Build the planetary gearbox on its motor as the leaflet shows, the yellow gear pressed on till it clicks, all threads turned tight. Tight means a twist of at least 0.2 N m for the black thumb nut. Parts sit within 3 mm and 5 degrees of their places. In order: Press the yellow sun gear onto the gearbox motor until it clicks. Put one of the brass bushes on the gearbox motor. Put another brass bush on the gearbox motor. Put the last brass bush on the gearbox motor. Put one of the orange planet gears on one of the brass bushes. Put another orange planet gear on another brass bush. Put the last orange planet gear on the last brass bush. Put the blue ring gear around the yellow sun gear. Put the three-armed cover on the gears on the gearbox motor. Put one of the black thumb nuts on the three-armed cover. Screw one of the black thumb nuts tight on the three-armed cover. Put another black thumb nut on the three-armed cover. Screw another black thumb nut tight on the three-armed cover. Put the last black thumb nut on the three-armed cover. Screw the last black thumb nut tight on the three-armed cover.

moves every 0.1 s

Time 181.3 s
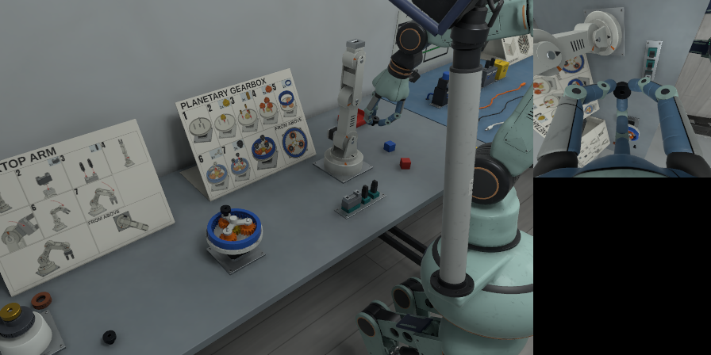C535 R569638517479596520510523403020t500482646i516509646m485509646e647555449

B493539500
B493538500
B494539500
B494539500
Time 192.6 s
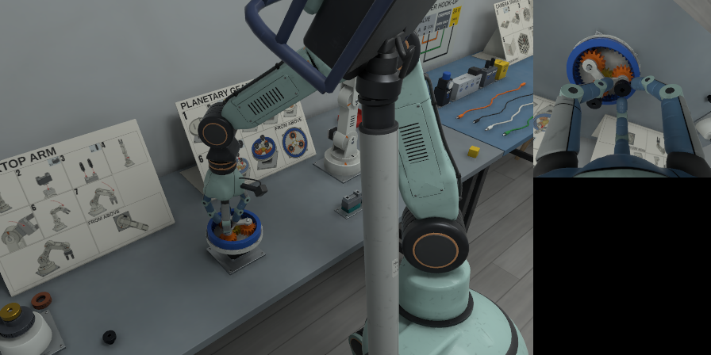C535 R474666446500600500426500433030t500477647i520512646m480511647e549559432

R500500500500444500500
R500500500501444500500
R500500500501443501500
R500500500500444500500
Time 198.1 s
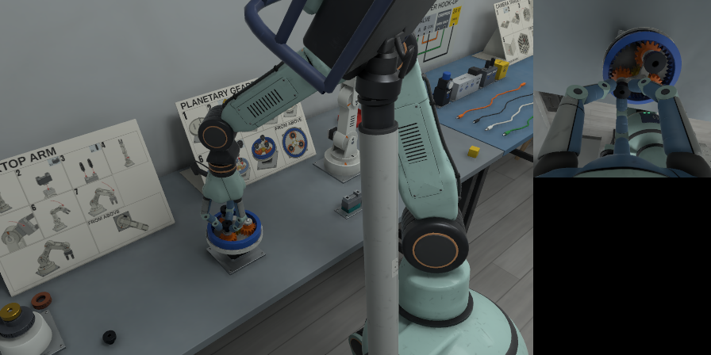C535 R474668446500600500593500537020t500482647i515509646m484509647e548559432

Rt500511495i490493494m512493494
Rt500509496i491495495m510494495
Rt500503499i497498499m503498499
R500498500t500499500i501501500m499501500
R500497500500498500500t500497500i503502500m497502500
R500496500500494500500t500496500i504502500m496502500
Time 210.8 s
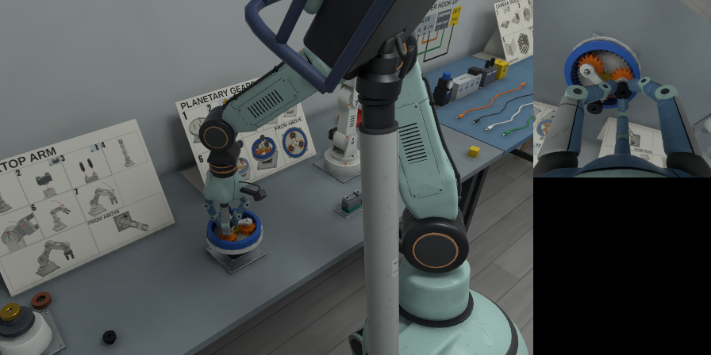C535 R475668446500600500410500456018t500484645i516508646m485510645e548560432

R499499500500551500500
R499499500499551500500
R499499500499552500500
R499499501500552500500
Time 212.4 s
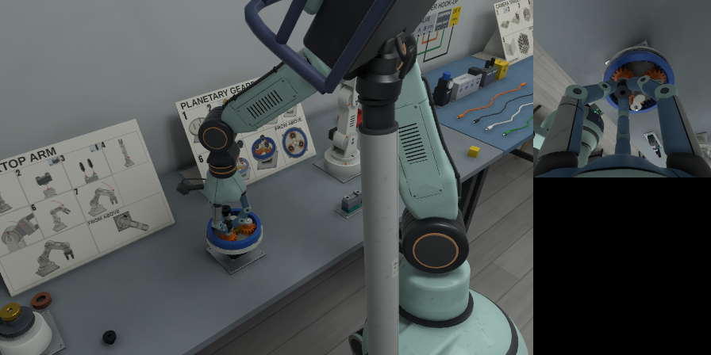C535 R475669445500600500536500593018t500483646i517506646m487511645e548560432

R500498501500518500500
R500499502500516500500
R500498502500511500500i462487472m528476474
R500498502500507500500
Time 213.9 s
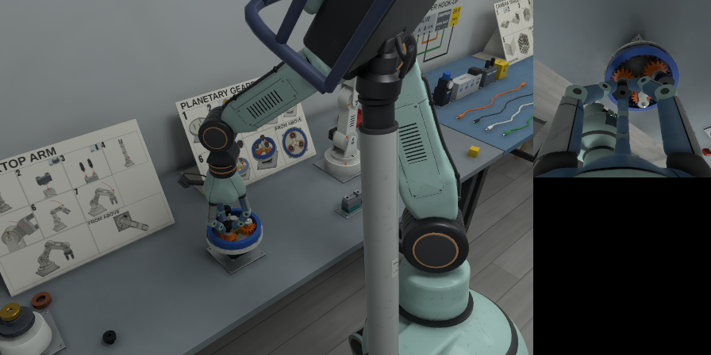C535 R474669445500600500558500581018t500483646i516507646m486510645e548560432

R500497500t500499500i501501500m499500500
R500495500500500500500t500497500i502502500m497501500
R500486500500498500500t500495500i504503500m495502500
R497478497500493500500t500494500i504504500m494502500
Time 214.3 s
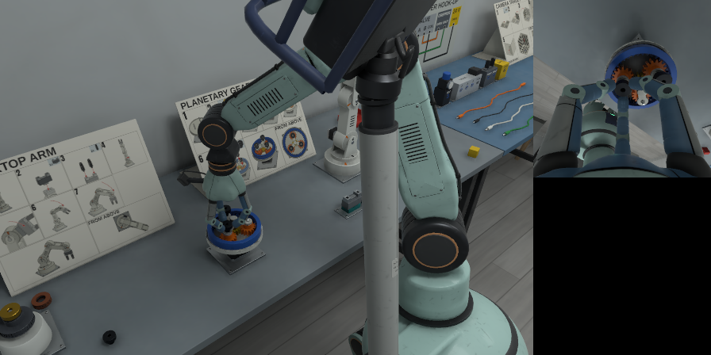C535 R474666445500600500557500582025t500480646i519509646m483512646e549559432

R484477484500480500500
R471481472500468500500i501502500
R464488466500463500500i500501500m499500500
R462493463500461500500
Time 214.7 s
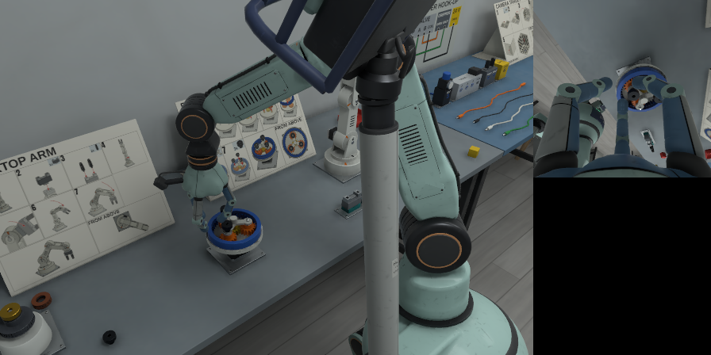C535 R463657435500600500519500598034t500475646i522512646m479513646e544560429

R461497463500461500500
R461499463500461501500
R461500463499462501500
R461500463499461501500
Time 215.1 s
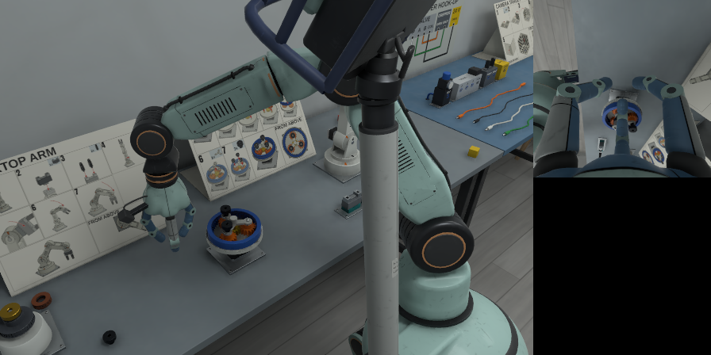C535 R446656419501600500461500592034t500475646i522513646m478513646e530567424

R461501463500461501500
R462503463500462501500
R462508463500461501500
R463514465500461501500
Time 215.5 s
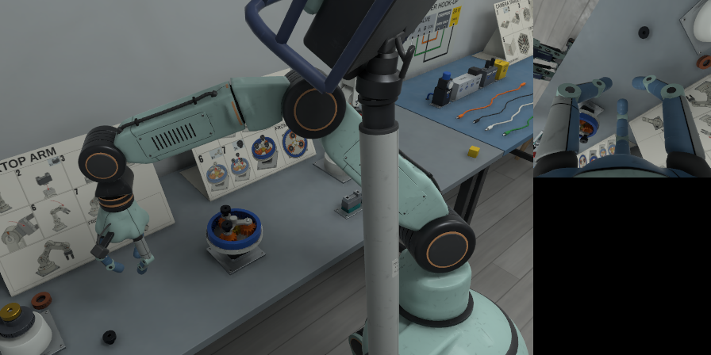C535 R430658402501600500416500554034t500475646i522513646m478513646e514578416

R466525469500461501500
R472534473500462501500
R481537482500466501500
R488536490500471501500
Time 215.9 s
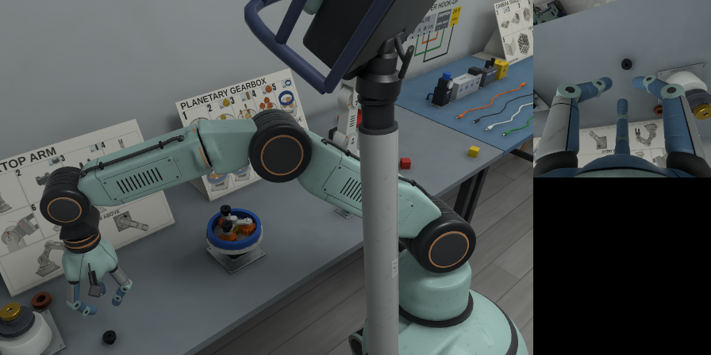C535 R418671391501600500400501502034t500475646i522513646m478513646e502593408

R494531495500477501500
R498524498500485501500
R499518499500493501500
R500514500500498500500
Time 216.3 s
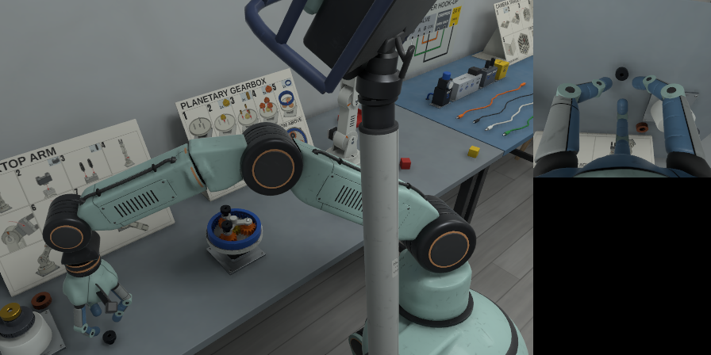C535 R416682390500600500403500477034t500475646i522513646m478513646e499598407

R500510500
R500506500
hold
R500501500
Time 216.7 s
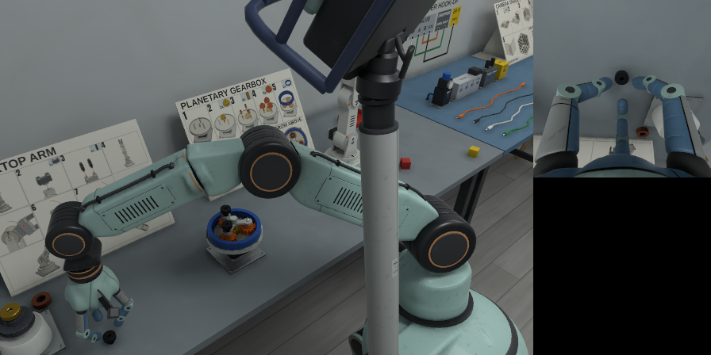C535 R416686390500600500403500477034t500475646i522513646m478513646e498599407

hold
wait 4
R501512500
R501523500
R501522500
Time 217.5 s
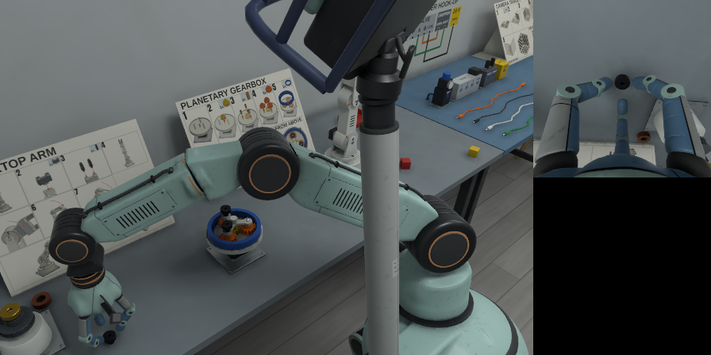C535 R416691389500600500403500477034t500475646i522513646m478513646e497601407

R500514500
R500507500
R500504500
hold
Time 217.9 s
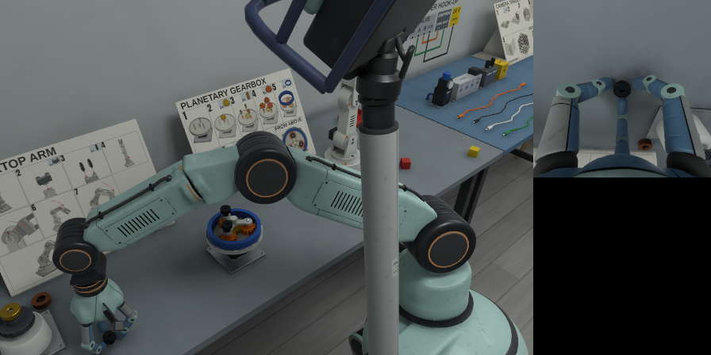C535 R416695389500600500403500477034t500475646i522513646m478513646e497602407

hold
hold
Rt500504500i496498500m503498500
hold
Rt500504501i496498500m503498501
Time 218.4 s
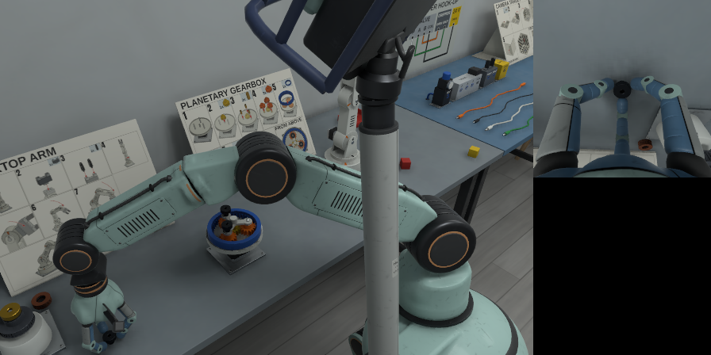C535 R416695389500600500403500477028t500478646i519511647m481512646e497602407

Rt500504501i496498500m503498501
Rt500504500i496498500m503497500
Rt500506500i496497500m505497500
Rt500501499i499499499m502499499
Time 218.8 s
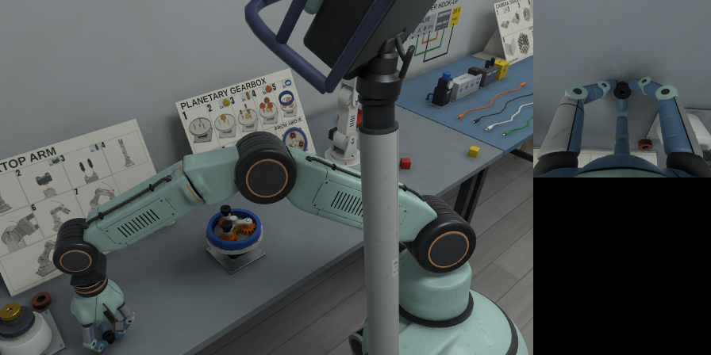C535 R416695389500600500403500477022t500482647i517510647m483510647e497602407

Rt500504498i495497497m506497497
Rt500507496i491494495m510494495
Rt500510496i489493494m511493494
Rt500509496
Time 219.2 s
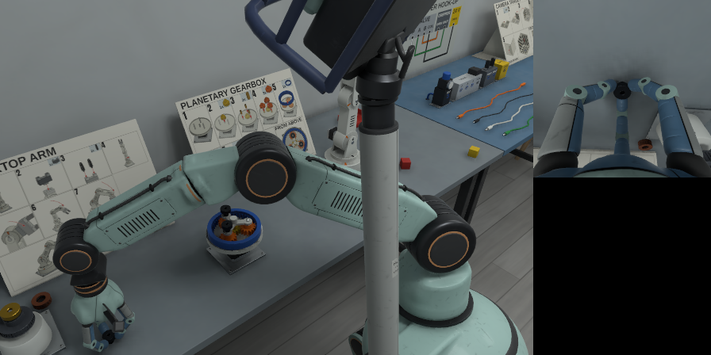C535 R416695389500600500403500477020t500482646i516509646m484509646e497602407

hold
hold
R500488500
R501475501499498500500
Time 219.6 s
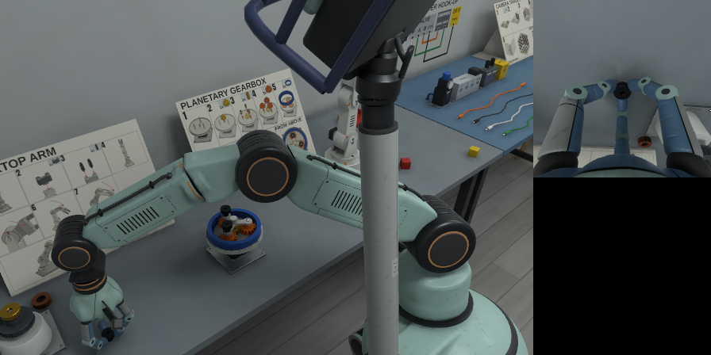C535 R416691389500600500403500476020t500482646i516509646m484509646e497601407

R502459502499489500500
R504447503500480500500
R509443508501472500500
R516447515501467500500
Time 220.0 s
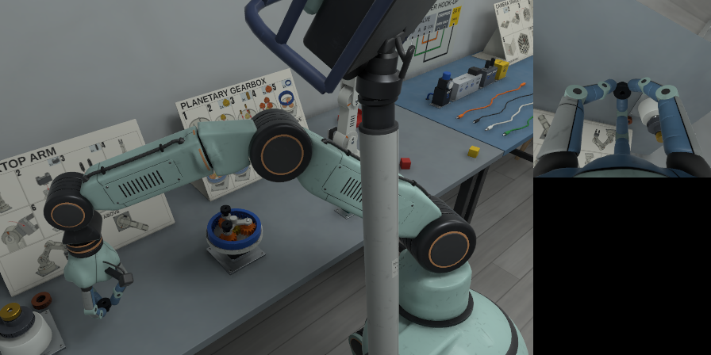C535 R419669392500600500416500445020t500482646i516509646m484509646e503592409

R525456524500464500500
R533466531500464500500
R539477537501465500500
R542488539501465500500
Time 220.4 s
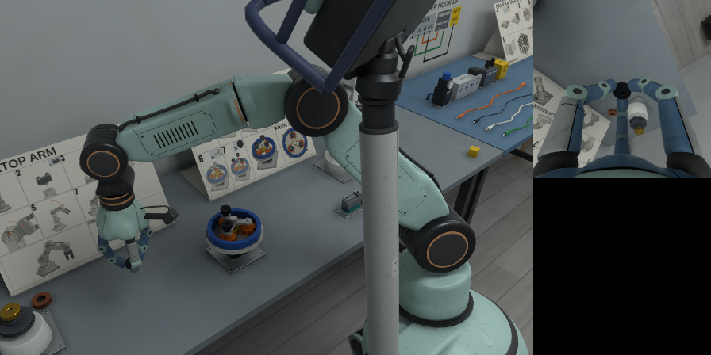C535 R434656406499600500456499410020t500482646i516509646m484509646e517576417

R544495541501464499500
R544499541501464499500
R543501541501464499500
R544501541501464500500
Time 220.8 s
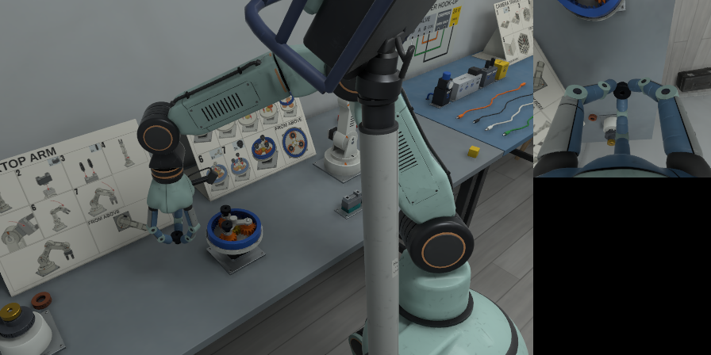C535 R453655424499600499510499400020t500482646i516509646m484509646e534565426

R543500541501465500500
R543500541501465499500
R543502541501464499500
R543504540501464500500i490494495m511495495
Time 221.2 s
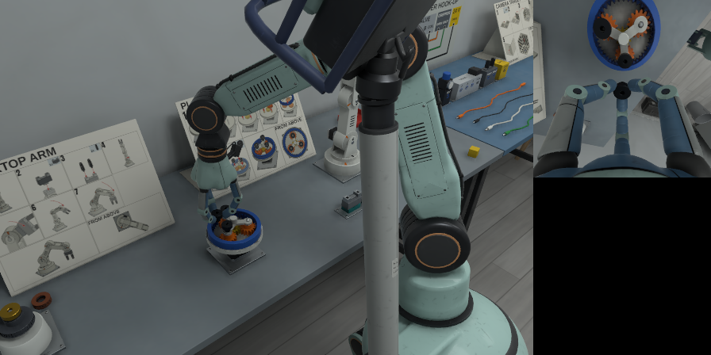C535 R472656442499600499559499420020t500482646i516509646m484509646e550558430

R538506535501469500500
R532508529502473499500
R523512521502479499500
R515514513501486499500
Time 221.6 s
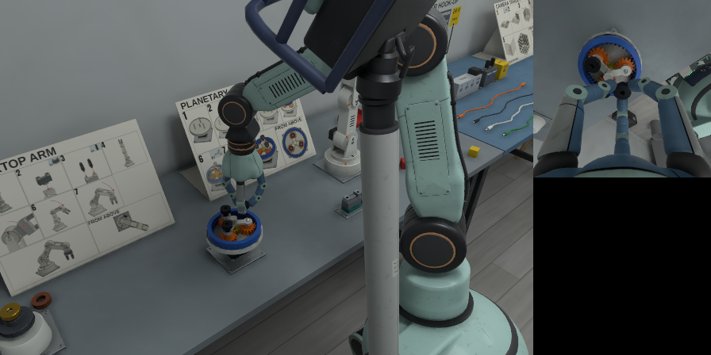C535 R485660453500600500584500446020t500482646i516509646m484510646e559556430

R507515507500493500500
R502513502500498500500
R500509501
R499505500501500500500
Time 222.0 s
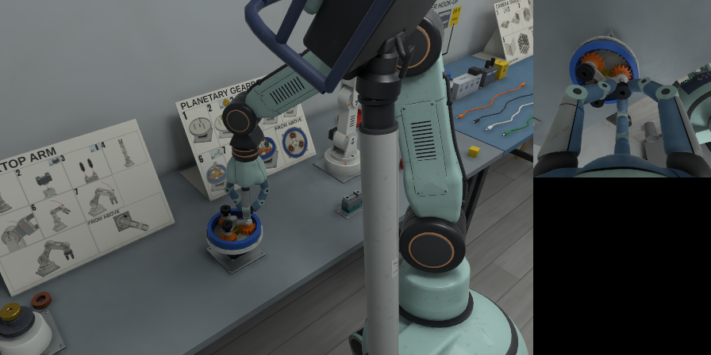C535 R486665455500600499586500450020t500482646i516509646m484510646e558556431

R500503500
R500502500
hold
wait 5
R500501500
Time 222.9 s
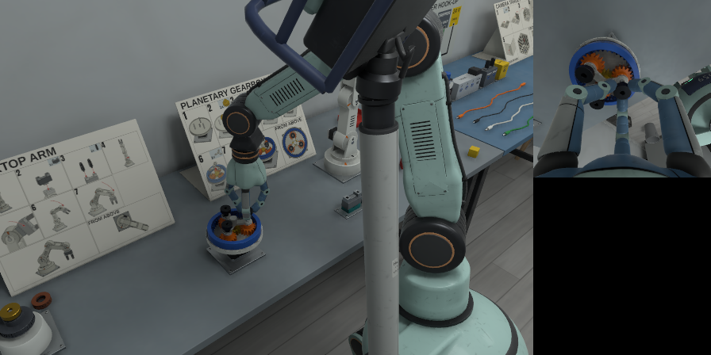C535 R486665455500600500586500450020t500482646i516509646m484510646e557557431

R500503500
R500505500
R499506500
R500505500
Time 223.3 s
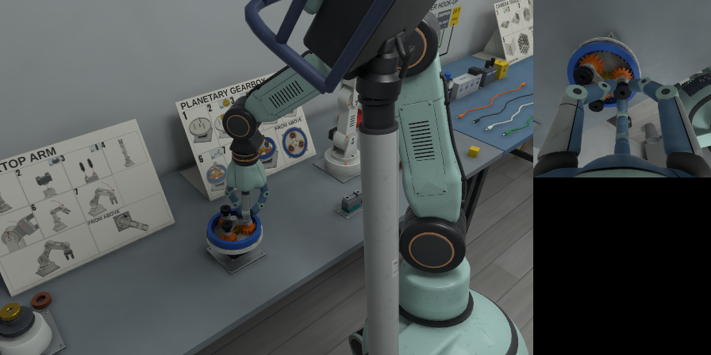C535 R486667455500600500586500450020t500482646i516509646m484510646e556557432

hold
hold
hold
R500500499500507500500
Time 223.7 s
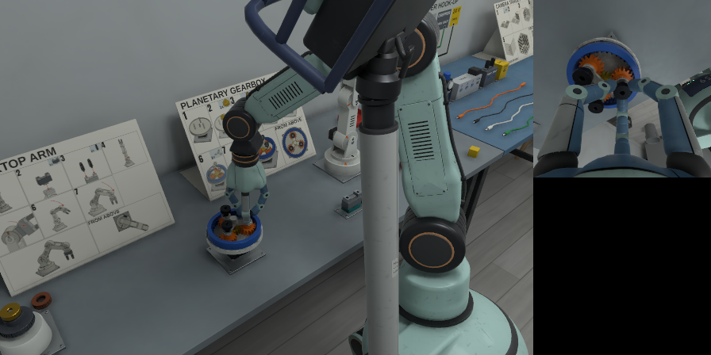C535 R486668455500600500586500449020t500482646i516509646m484510646e556557432

R501499499500516500500t500510496i489494495m511493495
R501499500499531500500m511493494
R500500500499545499500i488494494
R500500500499553499500
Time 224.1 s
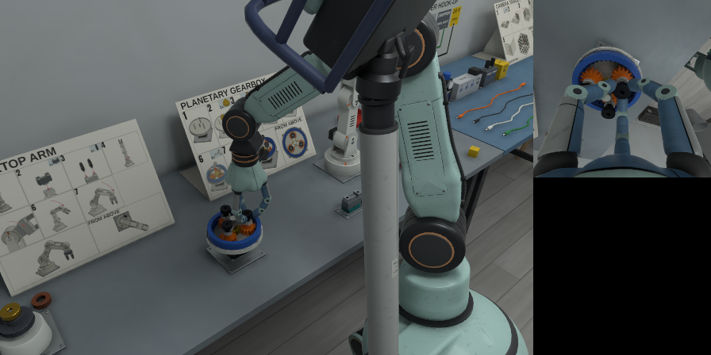C535 R486668455500600500548500412020t500482647i516508646m484509646e556557432

R500499499500553500500
R500499499500553500500
R500500500499553500500
R500500500499553500500
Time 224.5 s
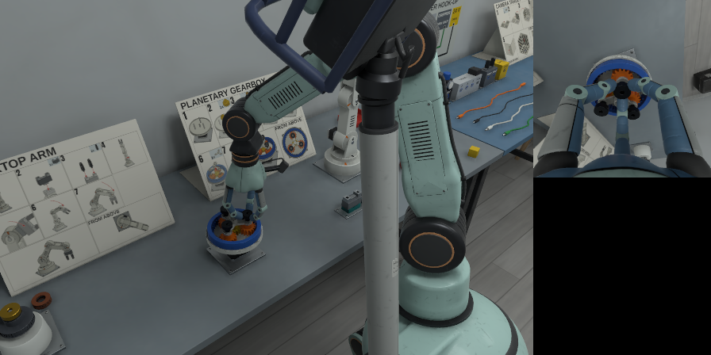C535 R486668455500600500469500405020t500482647i516508646m484510646e556557432

R500499499499554500500
R500499499499553500500
R500500500500553500500
R500499500500552500500
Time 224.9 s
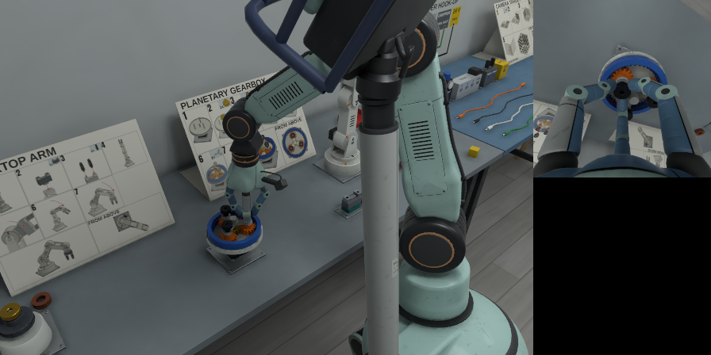C535 R486668455500600500410500457020t500482647i516508646m484510646e556557432

R500499500499552500500
R500500500499553500500
R500499500499553500500t500510495i488495494m510492494
R500499500499553500500
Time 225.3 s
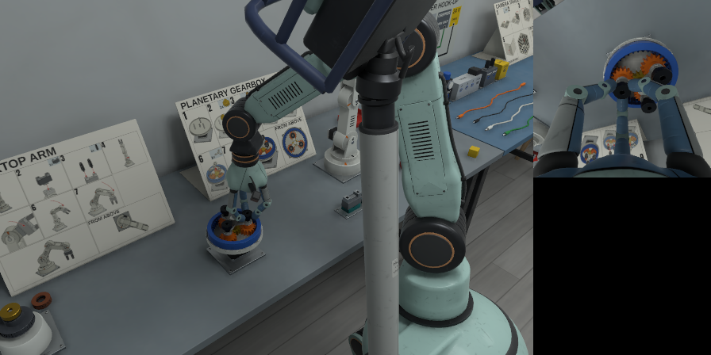C535 R486668454500600500406500534020t500482646i516509646m484510646e556557432

R500499500499554500500
R500499500500553500500
R500499500500553500500
R500499500499553500500
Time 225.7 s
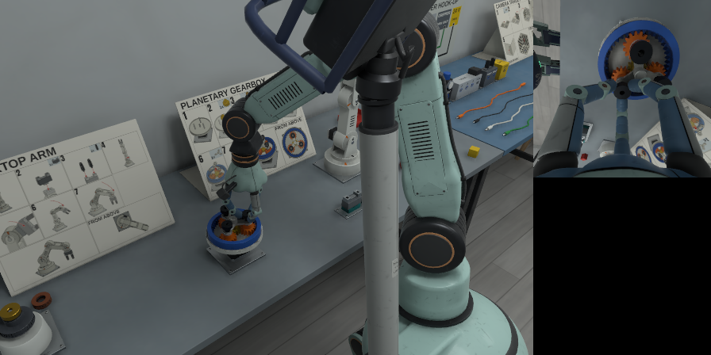C535 R486668454500600500459500591020t500483646i516509646m484509646e556557432

R500499500499554500500
R500499500500554500500
R501499500500553500500
R501499500499553500500
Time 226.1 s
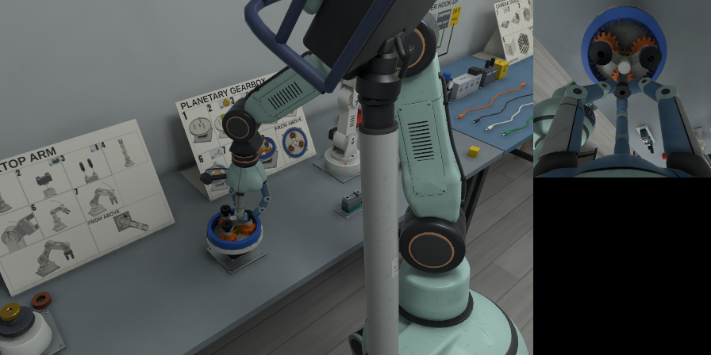C535 R486668454500600500538500592020t500482646i516509646m484509646e556557432

R501499500499553500500
R501499500500553500500
R501499500500548500500i488493494m511494494
R501499500500531500500
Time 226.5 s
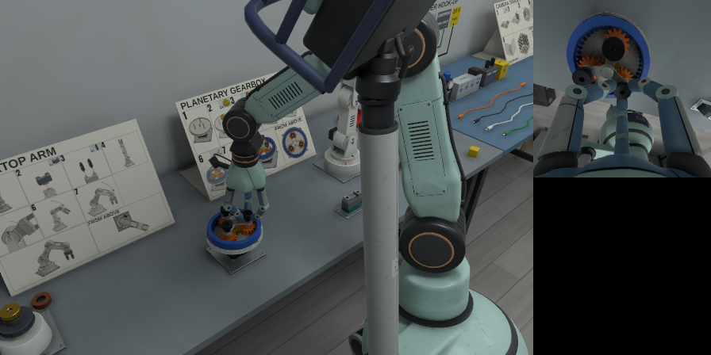C535 R486668455500600500590500543020t500482646i516509646m484509646e556557432

R501499500500511500500
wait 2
R500498500t500505498i494497498m505497498
Rt500501500i499500500m500500501
R501497500500498500500t500498500i502501500m498501500
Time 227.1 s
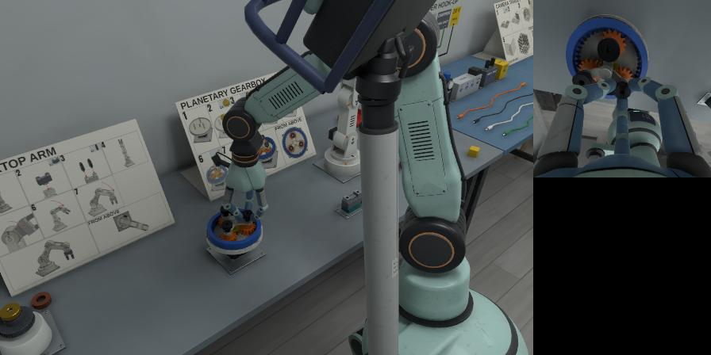C535 R486667455500600500592500539023t500481647i517509647m483510647e556557432

R501496500500494500500t500496500i503502500m497502500
R500496500500484500500
R500498500500472500500m499501500
R500499500500460500500t500499500m499500500
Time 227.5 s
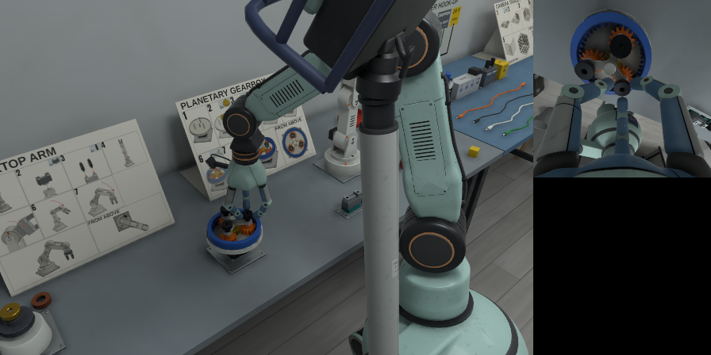C535 R486666455500600500575500566029t500478647i519511647m481512647e557557431

R500500500500450500500m499500500
R500500500501447500500t500499500i501501500
R500500500501445500500
R500500500500445500500
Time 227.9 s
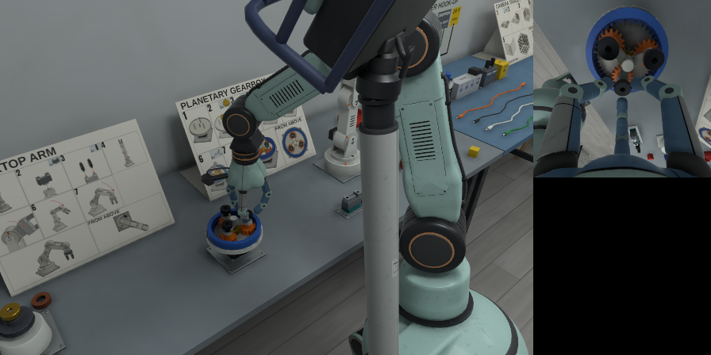C535 R486666454500600500504500600030t500477647i520511647m480512647e557557431

R499500500500444500500
R499500500500446500500
R500500500501445500500
R500500500501445500500
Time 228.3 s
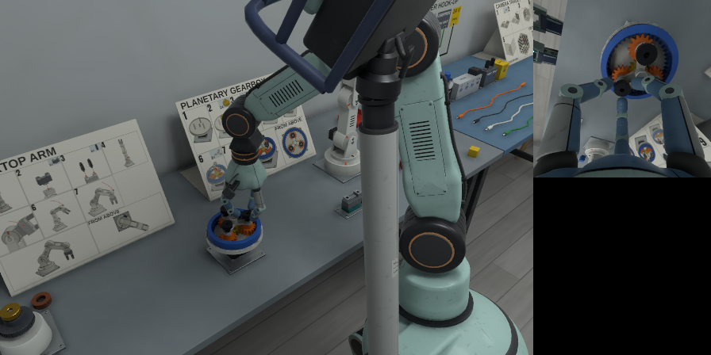C535 R486666455500600500429500571031t500477647i520512647m480512647e557557432

R500500500500445500500
R500500500500446500500
R500500500500446500500
R500500500501446500500
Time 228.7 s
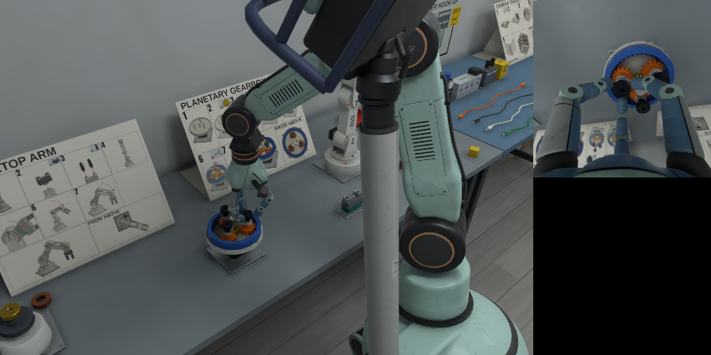C535 R486666454500600500400500495031t500477647i520512647m480512647e556557432

R500500500501445500500
R500500500500446500500
R500500500500446500500
R500500500500446500500
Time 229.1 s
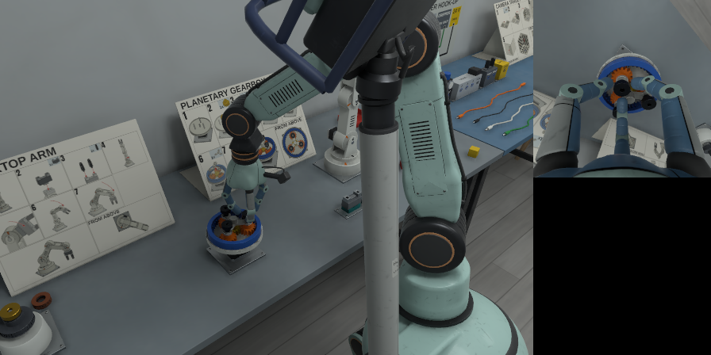C535 R486666454500600500435500424031t500477647i520512647m480512647e556557432

R500500500501445500500
R500500500501446501500
R500500500500445501500
R500500500500446500500
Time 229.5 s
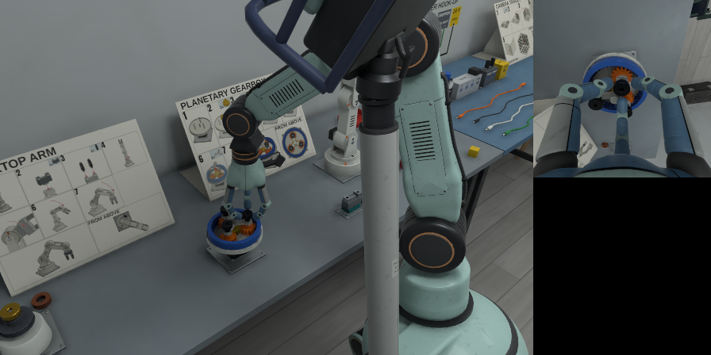C535 R486666454500600499512499401031t500477647i520512647m480512647e557557432

R500500500501445500500
R500500500501445500500
R500500500501448500500
R500503500500461500500
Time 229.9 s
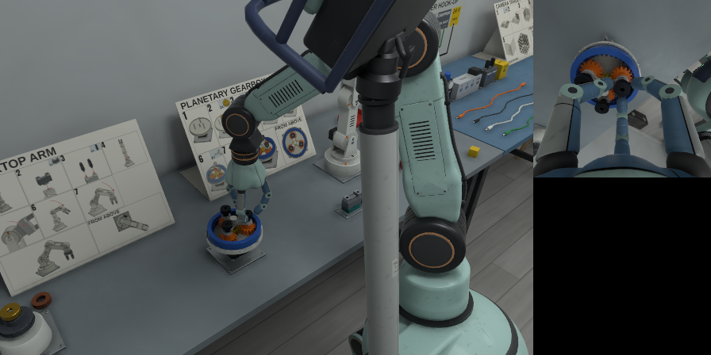C535 R486666454500600500579500438031t500477647i520512647m480512647e556557432

R500505500500476500500
R500504500500488500500
hold
hold
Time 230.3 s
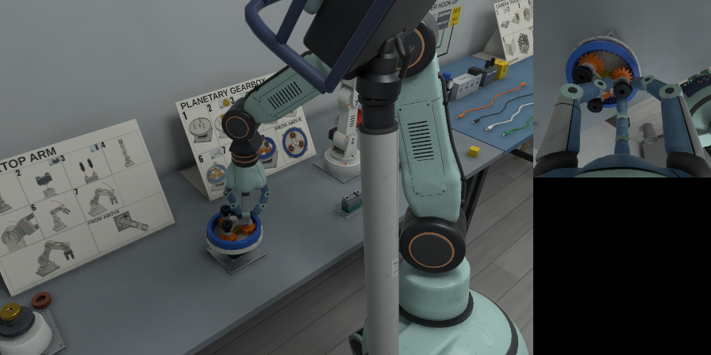C535 R486668454500600500587499451031t500477647i520512647m480512647e556557432

hold
Rt500506500i495498500m504497500
hold
Rt500506500i495497500m504497500
Rt500500499i495497500m505498500
Rt500503499i497498499m503499499
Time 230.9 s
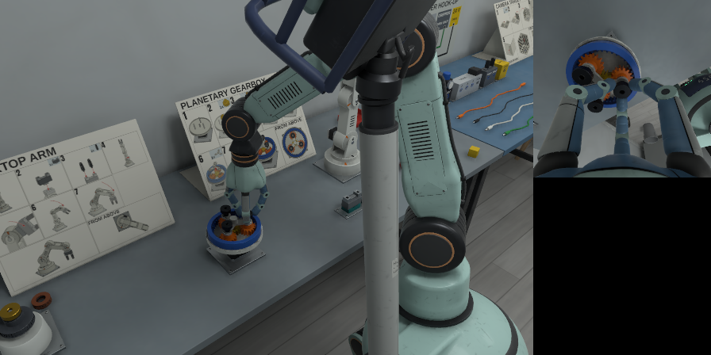C535 R486668454500600500587499451022t500480647i516510648m484509647e556557432

Rt500507497i493496496m507496496
R500500500t500512495i489493493m511494493
Rt500512495i487493493m512493493
R500500500500512500500
R500499500500534500500
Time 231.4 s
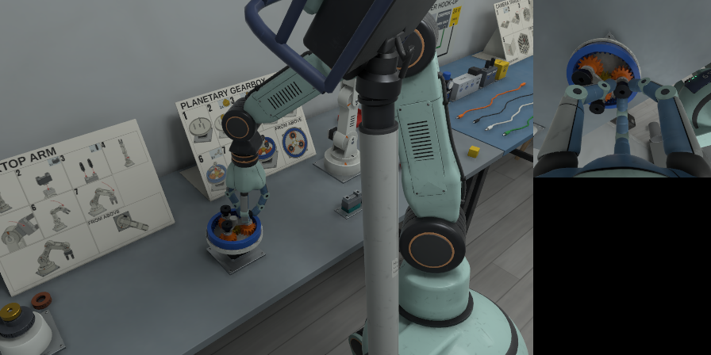C535 R486668455500600500580500440020t500482647i516509646m485509646e556557432

R501499500500550500500
R501499500500555500500
R500499500499555500500
R500499500499554500500
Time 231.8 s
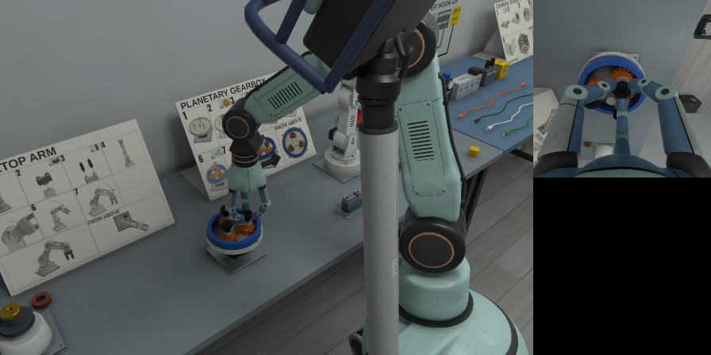C535 R486668455500600500511500401020t500482647i516509646m485509646e556557432

R501499500499555500500
R501499500500555500500
R500499500500554500500
R500499499499554500500
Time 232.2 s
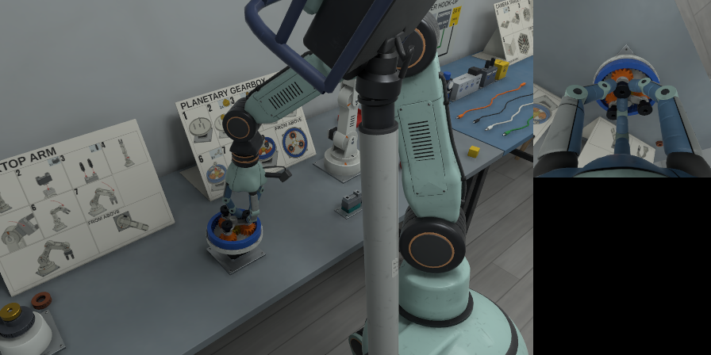C535 R486668455500600500434500425020t500482647i515510646m484509646e556557432

R500499499499555500500
R500499500499555500500
R500499500499555500500
R500499500499555500500
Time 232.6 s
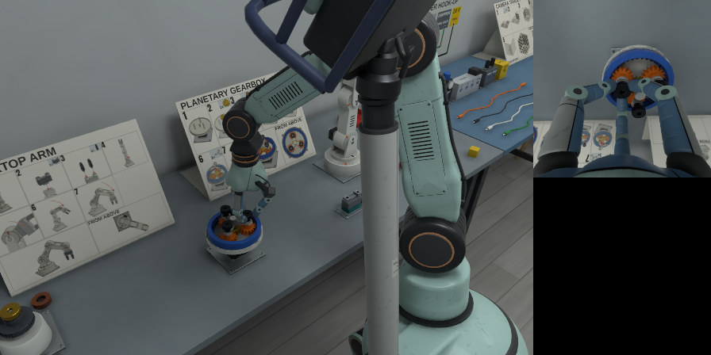C535 R486668455500600500400500498020t500482647i515510646m484509646e556557432

R500499500499554500500
R500499499499555500500m511491494
R500499499500554500500
R500499500500555500500
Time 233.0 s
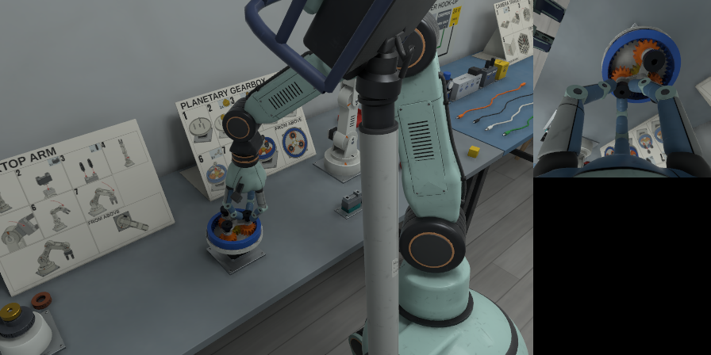C535 R486668455500600500431500572020t500482647i515510646m484509646e556557432

R500499500499554500500
R500499500499554500500
R500499500499555500500
R500499500500555500500
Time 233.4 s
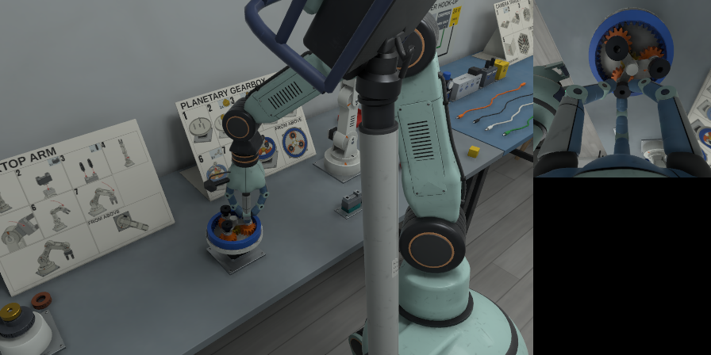C535 R486668455500600500507500600020t500482647i515510646m484509646e556557432

R500499500500555500500
R500499500499554500500
R501499500499554500500
R500499500500554500500
